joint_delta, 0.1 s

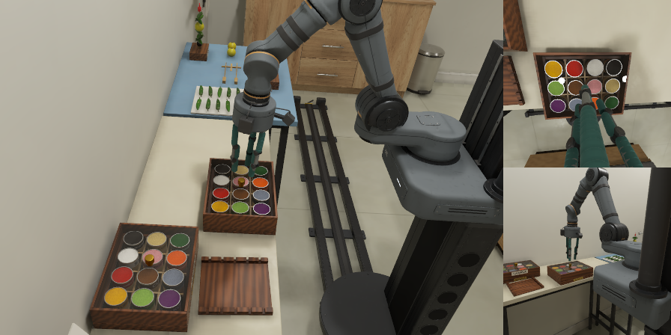R joints 0 -6 18 119 -13 45 -48, 542 31 129, 6 -1 -100, 68 -73 5, 38. Torso joints 733. Base. Camera 564 937 802, -4 -80 -60, -100 -1 7

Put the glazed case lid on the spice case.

R502492420509476587479531 B500500500
